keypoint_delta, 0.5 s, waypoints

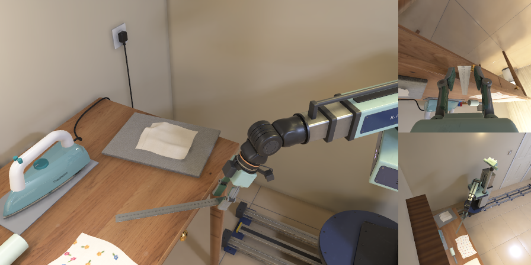R 63 767 653, -46 88 -12, 24 0 -97, 41. Base. Camera 778, 0 63 78, 100 0 0

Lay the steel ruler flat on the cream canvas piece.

R500496500508500469492500531 B500500500
